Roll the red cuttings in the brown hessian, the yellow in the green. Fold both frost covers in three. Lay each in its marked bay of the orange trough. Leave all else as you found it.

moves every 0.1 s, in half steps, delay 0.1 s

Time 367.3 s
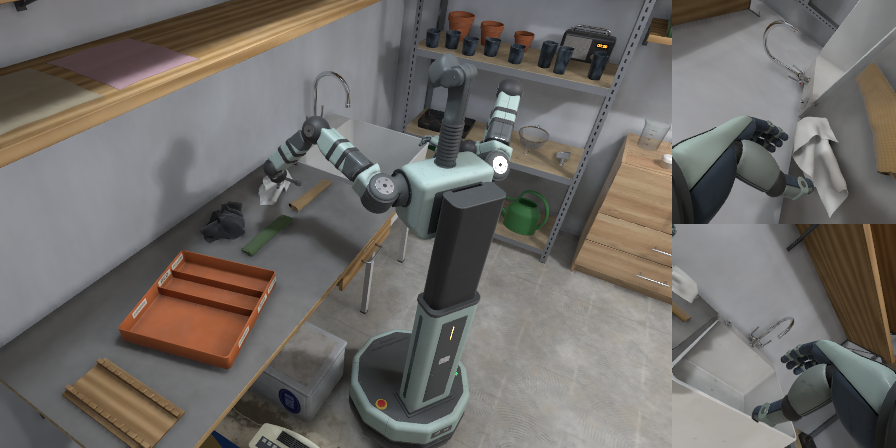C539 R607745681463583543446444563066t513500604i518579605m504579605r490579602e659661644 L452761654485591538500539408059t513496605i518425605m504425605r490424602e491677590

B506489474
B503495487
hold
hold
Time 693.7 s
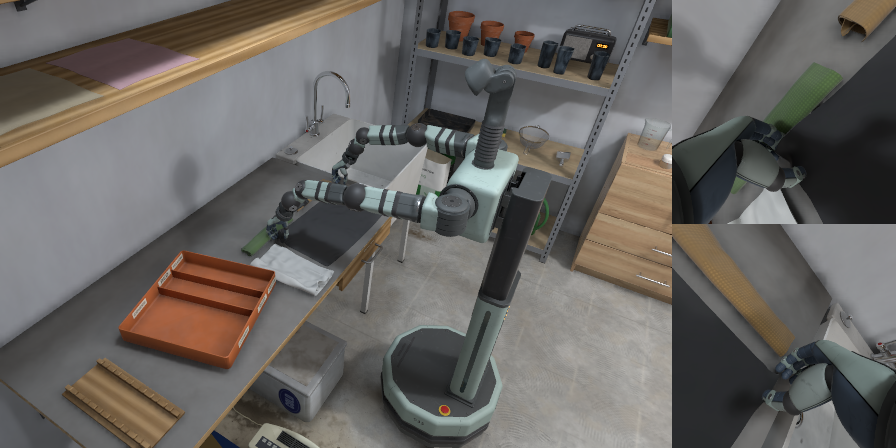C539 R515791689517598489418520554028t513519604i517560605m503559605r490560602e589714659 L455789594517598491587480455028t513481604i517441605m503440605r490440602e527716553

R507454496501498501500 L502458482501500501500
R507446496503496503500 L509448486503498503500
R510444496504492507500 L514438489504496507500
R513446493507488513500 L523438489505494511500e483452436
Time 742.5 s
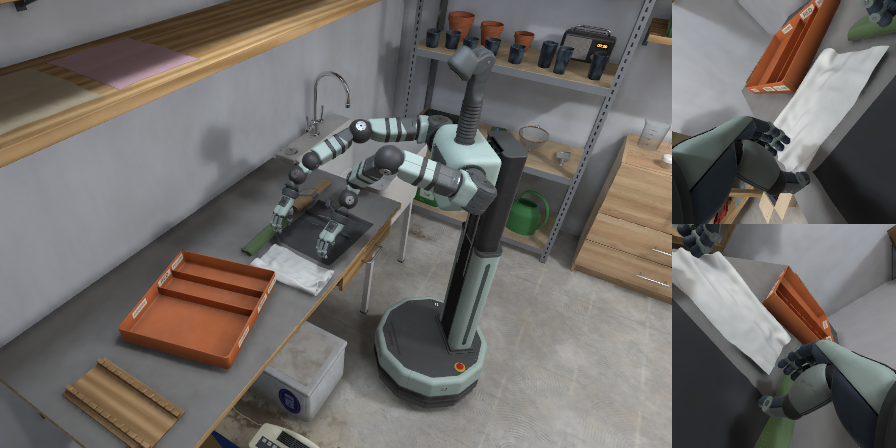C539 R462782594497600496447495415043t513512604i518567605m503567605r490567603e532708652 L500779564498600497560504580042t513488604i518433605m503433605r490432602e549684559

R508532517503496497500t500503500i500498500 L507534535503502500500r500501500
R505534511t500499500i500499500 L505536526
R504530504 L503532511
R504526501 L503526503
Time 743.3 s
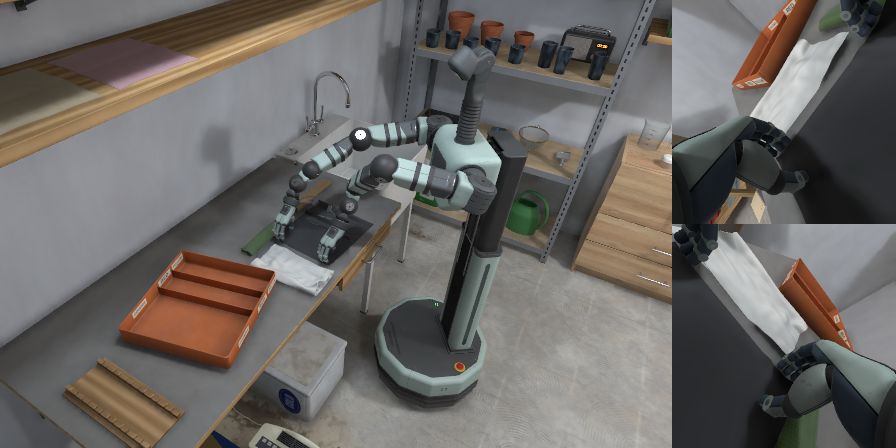C539 R463795597499600497448497414041t513512604i518566605m503566605r490567603e532716650 L501792570498600498561503579041t512487604i518434605m503434605r490433602e546695563

R504504499 L501506499e499510496
R506500500
hold
hold
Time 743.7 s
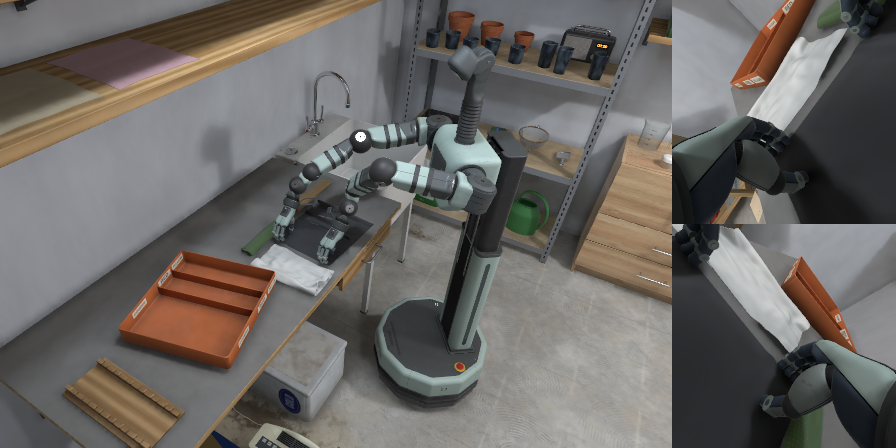C539 R463796597499600497449497414041t513512604i518566605m503566605r490567603e533717650 L500793569498600498561503579041t512487604i518434605m503434605r490433602e546696563

R503500500 Lt501500500
R504502499 L504502499
R506504500 L504504499
R506506500
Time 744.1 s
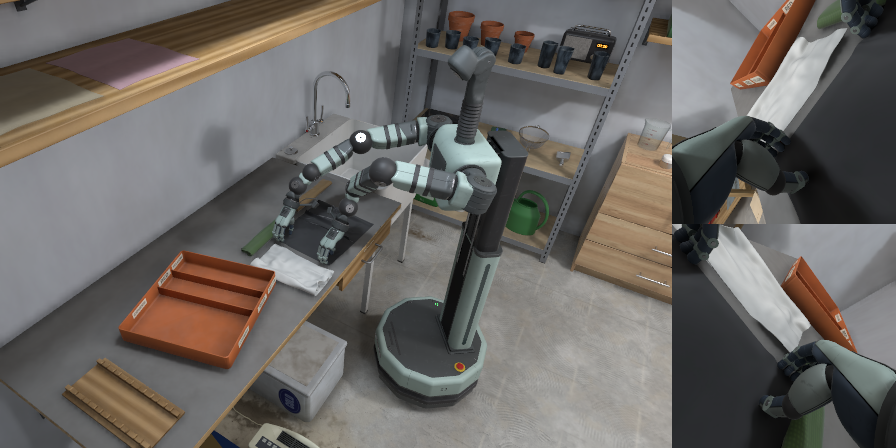C539 R463796597498600497448496414042t512512604i518566605m503566605r490567603e533718649 L501793569498600498561503579041t513487604i518434605m503434605r490433602e546696563

R506510500 L501506499
hold
hold
R503508500t501500501 Lt500501501
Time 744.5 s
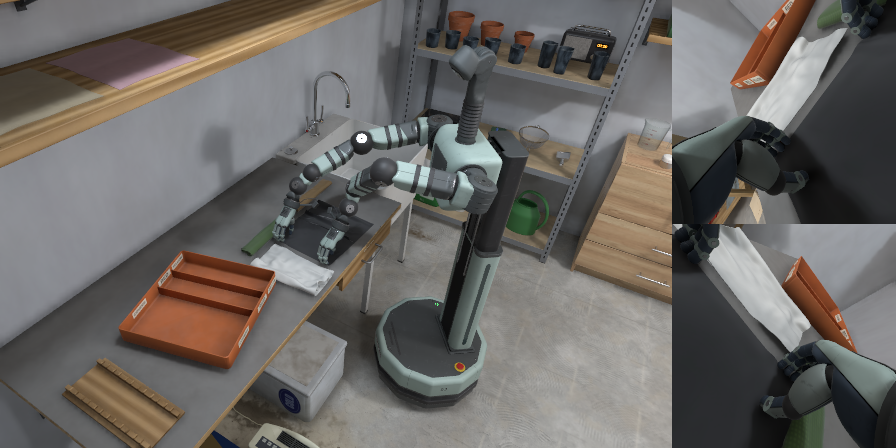C539 R463796597498600497449497414041t512512604i518566605m503566605r490567603e533718648 L501793569498600498561503579041t513487604i518434605m503434605r490433602e546697563

hold
hold
hold
R504510501501500499500t501501500 L503506500500500497500
R506508500504500499500 L501506499503500494500
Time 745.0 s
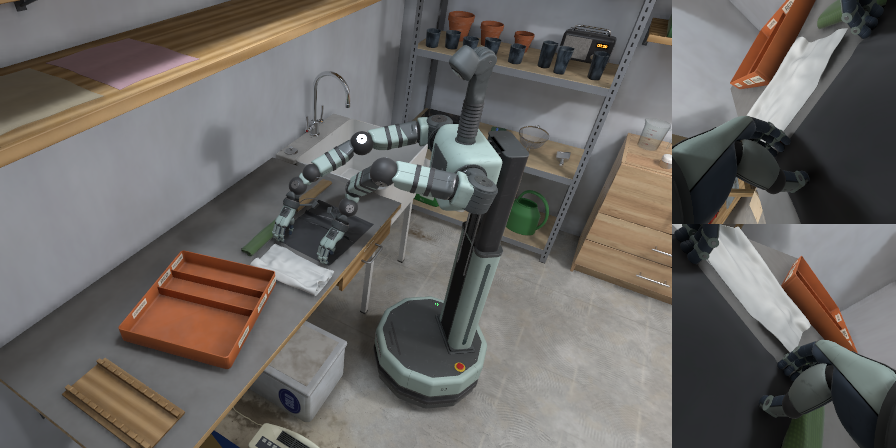C539 R463796597498600497448497414042t512512605i518566605m503566605r490567603e533718648 L500793569498600498561502579041t512487605i518434605m503434605r490433602e546697563

R506508500504500499500r500497500 L501506499t500499500i500501500m500501500r500503500
Rt501510499i500494500m500497500r500494500 L504506501t501491499i500505500m500503500r500506500
R506506503t502522495i500487498m500494499 L506504503t502479495i500511498m500505499
R507506504t503535489i500480496m500490498 L506504503501502499500t503467489i499519496m501510498r500504500
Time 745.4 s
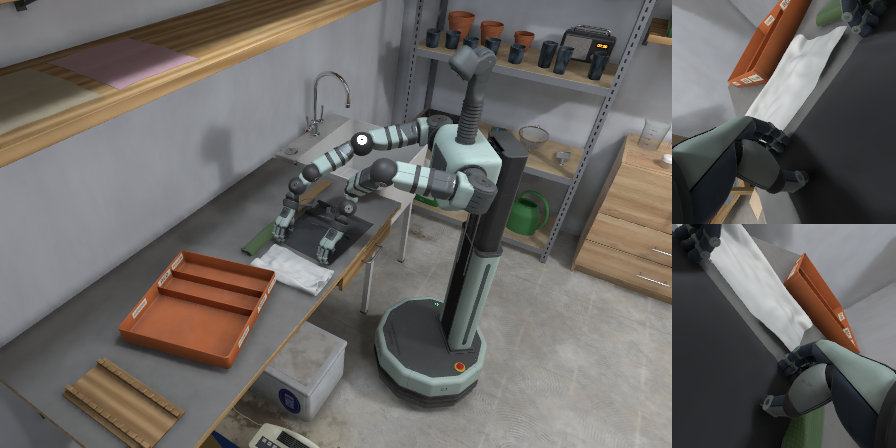C539 R463796597499600500449500414039t512514605i518565605m503565605r490563603e533718647 L500793569500600500561500579038t513485605i518435605m503435605r490437602e546696562

R507506504t504536486i499479494m500488497r500496499 L507506504t503467486i499522494m501512497r500504500
R507506507501500499500t499488503i500503501m500499501r500499499 Lt499512503i500497501m500501501r499500500
Rt498479507m500502502r500498500 L508504506t498521508i501491504m500497502r500501500
R508506509t498485507i500505502r500497500 L508504506i501491503m499499503
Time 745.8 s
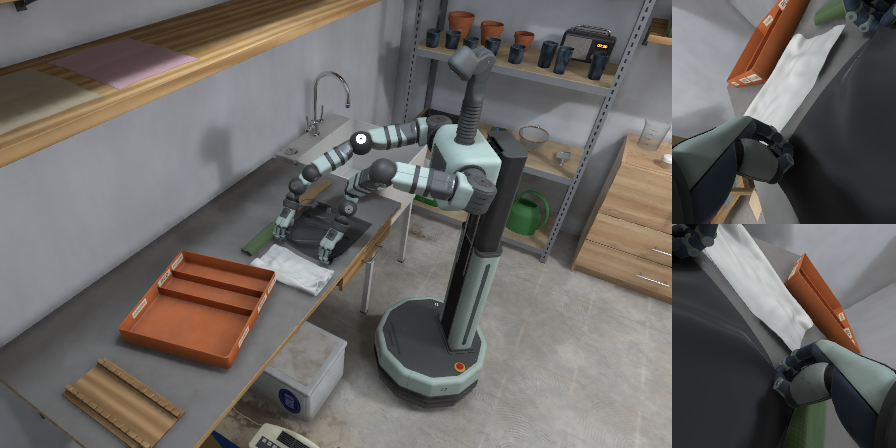C539 R463797597500600500449499414000t514541597i517552603m503556603r490560602e533718648 L501793569501600500561500579000t514459597i517450602m504442603r489441602e546696562

Rt499493502m500499501r500497500 L507506504t499507502i501497501m500502501r500503500
R506510503t500496501i500501501m500497501 Lt500497500i500499500m500501500r500505500
R507510504t500495501m500496501 L506508503t501487497i500505499m500503499r500505500
R507510507t500495501i501502501 L507508504t502478493i499509497m500506498
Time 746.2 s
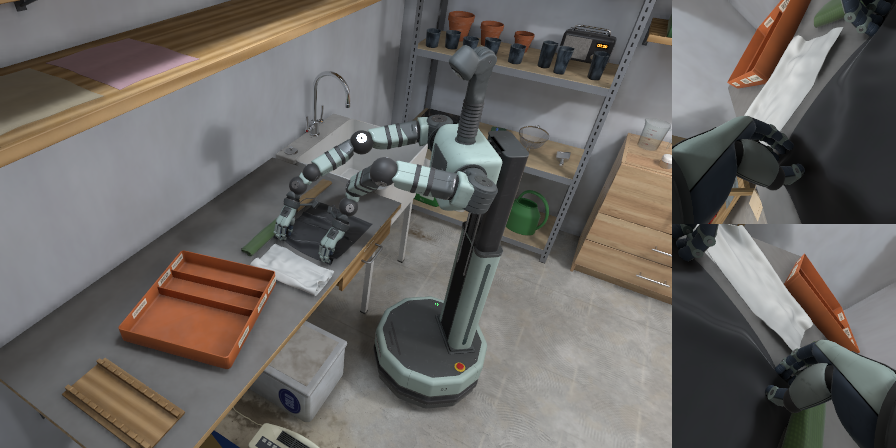C539 R464796598499600499449499414020t513525604i517555605m503559605r490557602e533718648 L501793570500600500562500579024t513478604i518444605m504439605r489443602e546696562

R508510509t500495501m500496500 L506508506t503470487i499516495m500510498
R510510510i501502501 L507506507t503474486i499516494m500511497
R510510510t499495501i500502501m500496500 L510504507t503482490m500511498r500501500
R510510510 L508504506t503486492i500513495m500508498r500502500
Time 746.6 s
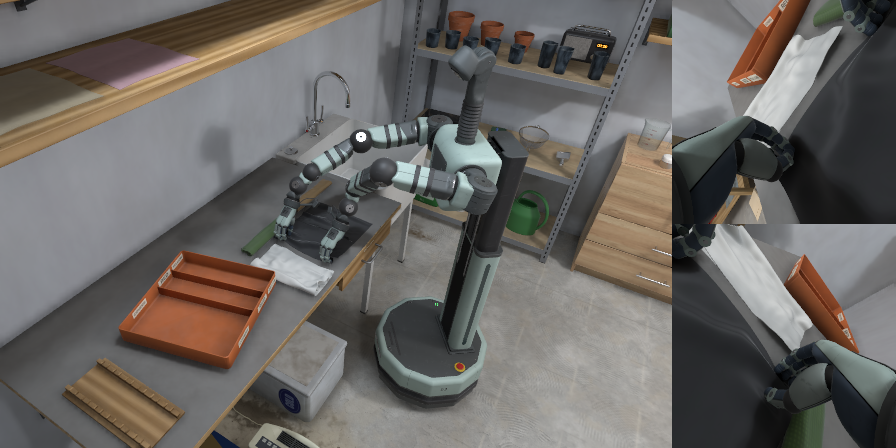C539 R464796598499600499449499414023t513522604i518557606m503559606r490557602e532717650 L502793571500600500561500579000t513455597i517451603m504446603r490446602e546696563

R511510511m500495499 L507504504t502492496i500512496m500503500r500503500
R510510513i500501500m500494499 L507504504t499516507i501494502m500497503
R508510511m500493498 L507504507t500514507m500500503r500504500
R508510511i500498499 L507506507t500513506m500501502
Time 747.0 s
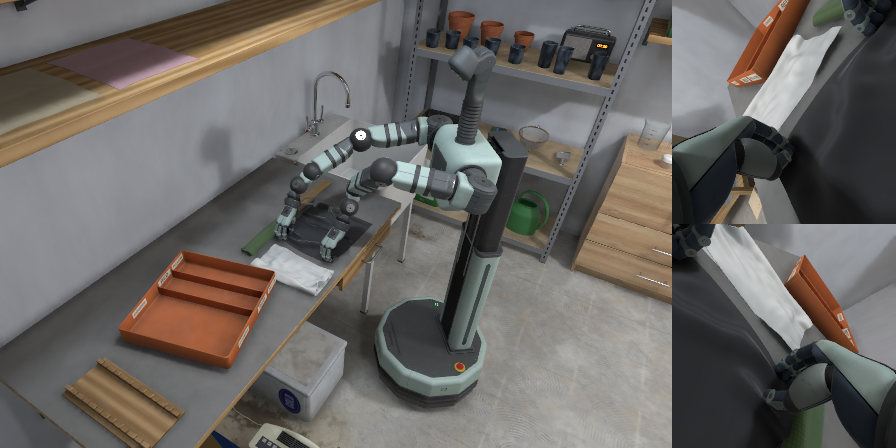C539 R464796598499600499449499414025t512521605i518560606m503557606r490557602e532716651 L502793571500600500561500579000t513456598i517450604m504450603r490448602e546696563

Rt500498500m500499499 L506506506t500502502m500504500r500505500
R508510509i500494498m500502500 L507508507t500497501m500499500r500505500
Ri500494499m500503501 Lr500505500
Ri500493499m500503501 L507506507501500499500t500496500r500505500
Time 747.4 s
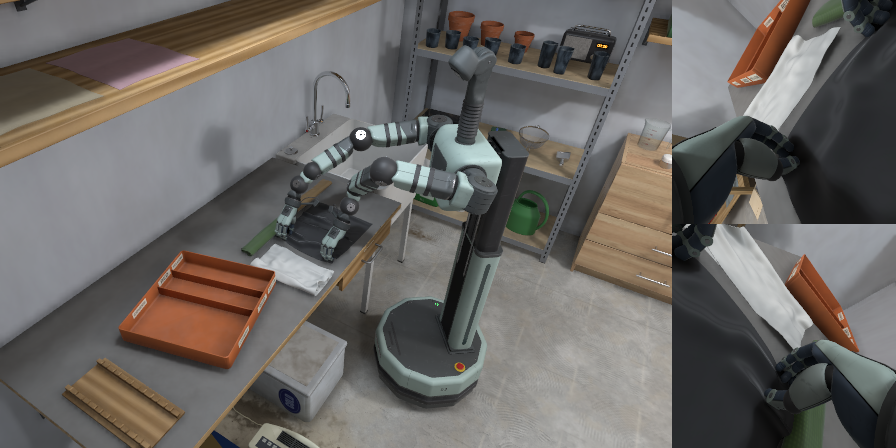C539 R465796599499600499449499414023t512522604i518561606m503554605r490557602e532716652 L502793572500600500561500579007t513467604i517447605m503448605r489453602e546696563

Rt501497501 Lt500495500r500506500
Ri499495499m500502500 Lt500495500r500506500
Rt501496501 Lt501487495i500507499m500504499r500494499
Rm500502500 Lt503473486i500517495m500510497r500493499
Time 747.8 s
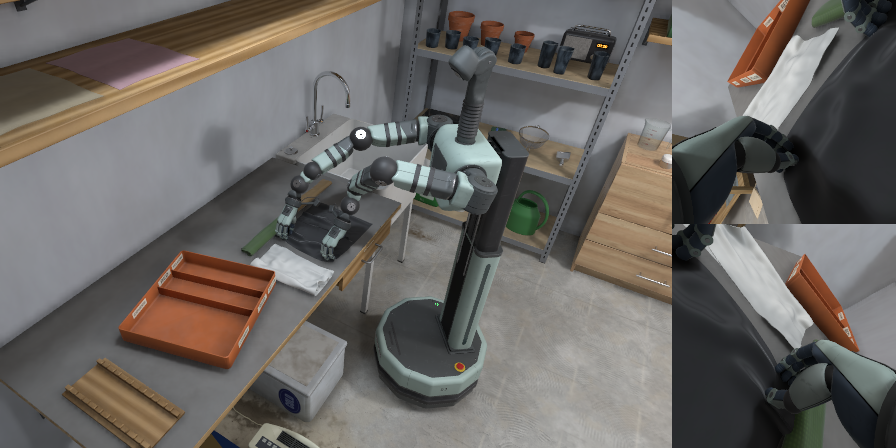C539 R465796600499600500449499414021t512523604i518557605m503556605r490557602e532716652 L503793572500600500561500579005t513463605i517444605m503447605r489459603e546696564

Lt505465477i500523491m500513495r500494500
Rt501495501 Lt504473482i499522491
R501498501500500500500i501500500 L501498501500500500500t504478485i497519492
Rt501495501i500501500m501502501 L499494496t503492494i497507497m501503499
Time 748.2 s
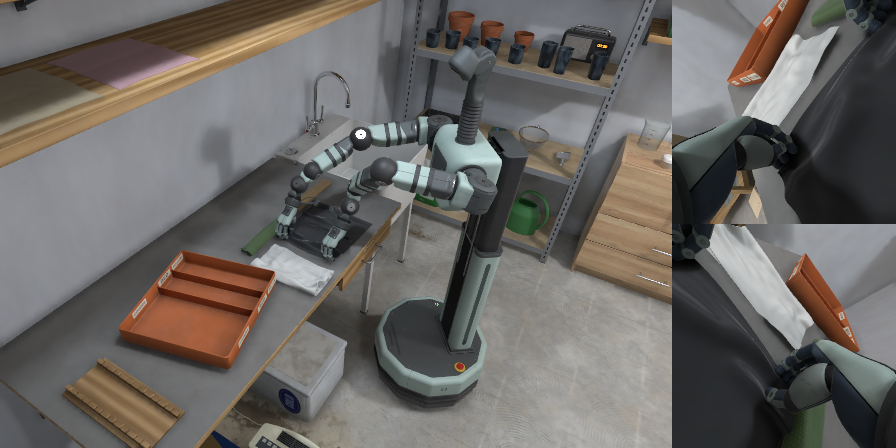C539 R465796600500600500449500414020t512523604i517554605m503557605r490557602e532716652 L503793572501600500561500579000t514438593i520458601m503456602r489453602e546697564

R504500501i500502501m500501501 Lt505493495i499507497
Rm500499500
R506500500i500502501 Li499508496r500501500
hold
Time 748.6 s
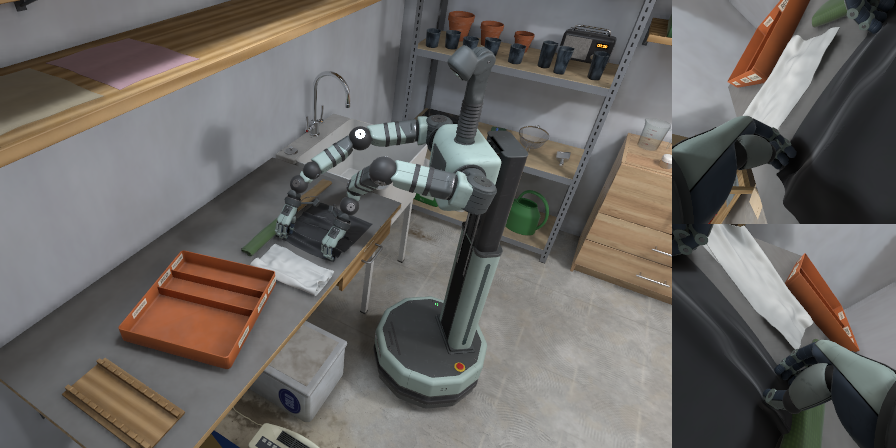C539 R465796600500600500449500414024t513520605i517556606m503557605r490557602e532715652 L502793572500600499561500579000t512437593i518458601m503458601r489453603e546696564

Rt500499500
L503496500t503498498i499506498
L503492500t502512506i500502501m500498502
Rt500501500 L501488499t501527511i500494504m500493504r500496500
L501486499t501527511i500496504m500495504r500499500
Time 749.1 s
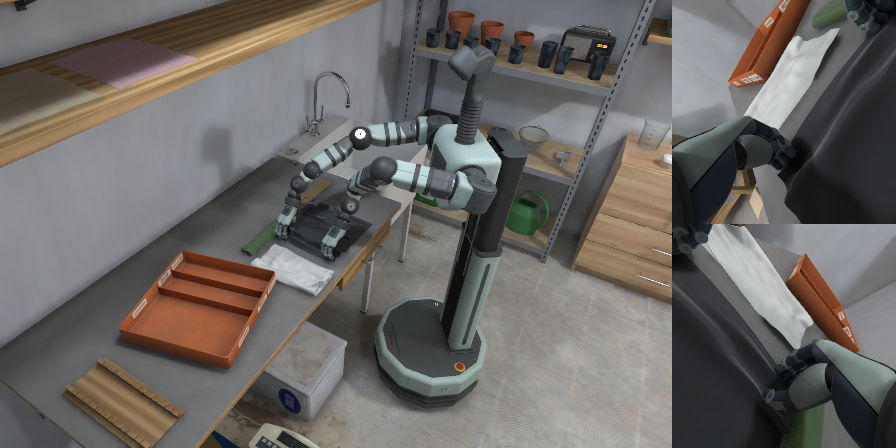C539 R465796600500600500449500414024t513520605i517556606m503557605r490557602e532715652 L503792572500600499561500579000t512438593i518458602m503459601r489454602e546696563

Ri501501499 L501484499t501529510i500493502m500492503r500496500
L501482499t500527511i500494502m500494503r500499500
L503484497t500527511i501492501m500492503r500498500
Rt500502499 L504488499t499525511m500494502r500501500
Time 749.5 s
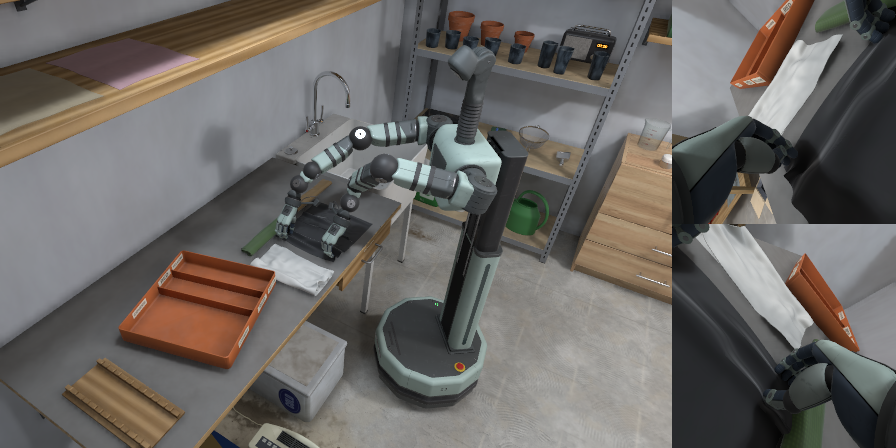C539 R465796600500600500449500414024t513520605i518557605m503557605r490557602e532715652 L502789572500600500561500579000t512445594i518459603m503458603r489451602e547693563

L504492501t499528511i502489501m500491502r500498500
L504494504499498501500t498527512m500494502r501500500
Ri499500501 L506496506t498528512i502488502m500492502r500498500
L506498506t498523508i502492502m500496501r500501500
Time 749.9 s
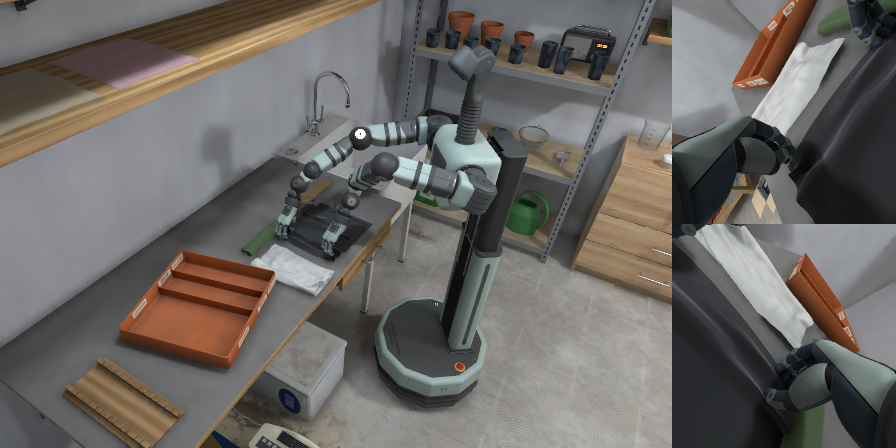C539 R465796600500600500449500414023t513522604i518557605m503557605r490557602e532715652 L503787572500600499561501580000t512450598i519456602m503454604r489450602e547692563

L507498504t498525507i502490502m500493501r500497500
L507498504499500501500t497521506i503492502m500495501r500499500
L506498503t499513502i501496501
L504498504t500503500i499501501
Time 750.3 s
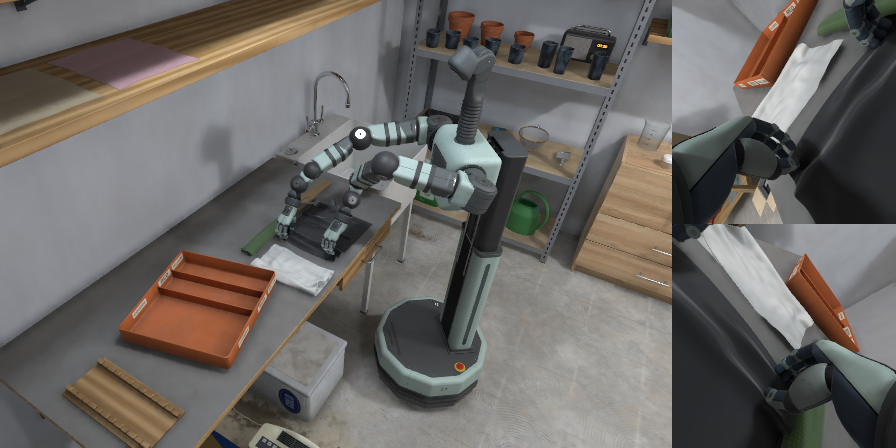C539 R465796600500600500449500414022t513522604i517556605m503557605r490557602e532715652 L504787574499600498560502580012t510472606i522447604m503448605r490448602e547692565

L506498506500498500500t501504499i498498500m500497500r500497500
L506498506t502501499i498500500m500499500r500499500
L506506503t502503499i499498500m500497500r500497500
L504514501500500503500t501505500i499495501m500495500r500494500
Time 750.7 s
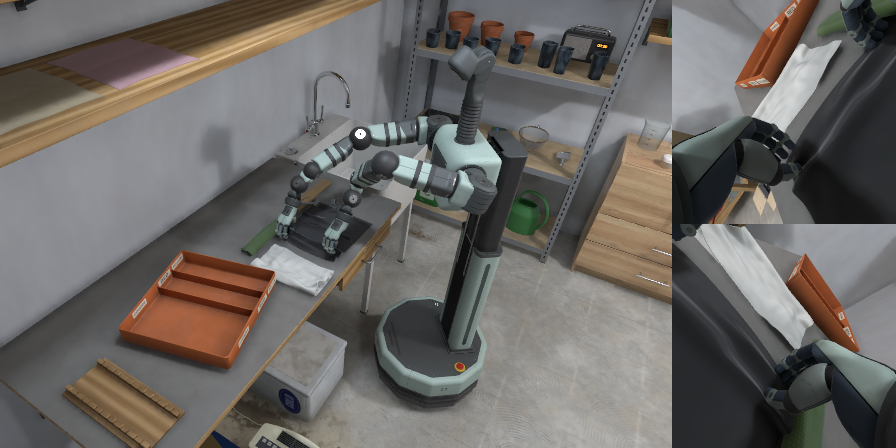C539 R465796600500600500449500414022t513522604i517557606m503557605r490557602e532715652 L504786575499600498560502580016t511475605i520446604m503447605r489447602e548692566

L503520500t501508500i499492501m500491500r500491500
L501520499500500500500t500510500i499490500m500489500r500490500
Ri501500499 L501518499t501511500i499489500m500489500r500490500
L503514500t501513500i499490500m500490500r500489500
